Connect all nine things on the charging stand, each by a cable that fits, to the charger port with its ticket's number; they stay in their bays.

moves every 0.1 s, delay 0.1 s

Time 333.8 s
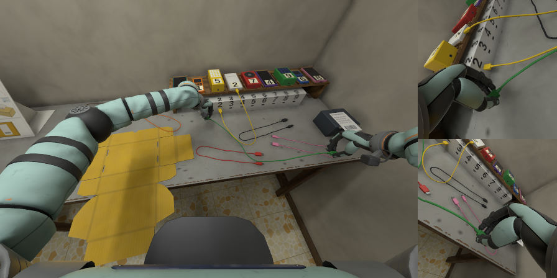C554 R597596308501600500497500600008t513527605i521548605m505548605e628522223 L495618369500600500442500419011t513475605i521451605m506452605e424564305 E500548

R465481503500483501500 L485472484499512500500
R465481503500483500500 L486472483499512500500
R466482503500483500500 L486471482499513500500
R465483504500483501500 L486471482499513500500
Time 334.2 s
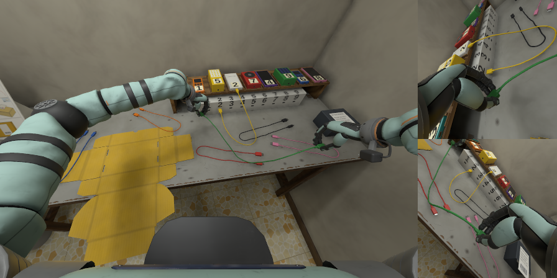C554 R582588309501600500471500596008t513527605i521548605m505548605e629523228 L490606362500600501428500430011t513475605i521451605m506452605e413558303 E500548

R465485506500483501500 L486473481499512500500
R465486508500483500500 L487474479499512500500
R465487509500483500500 L488475477499512500500e483486492
R465488510500483501500 L489476475499512500500
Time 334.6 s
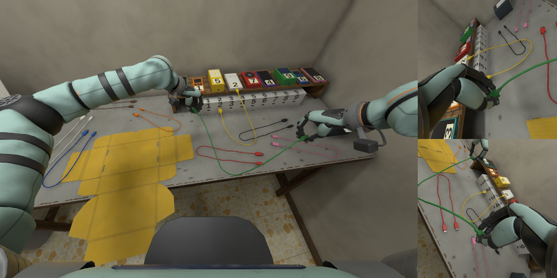C554 R565581312501600500444500583008t513527605i521548605m505548605e629524244 L483593353500600501415500447011t513475605i521451605m506452605e402550298 E500548

R464488509500483501500e492500538 L490477473499512500500
R465487509501483500500 L491477473499512500500t503476491
R465487509501483500500 L491477472499513500500
R465488509500483500500 L491478472499513500500
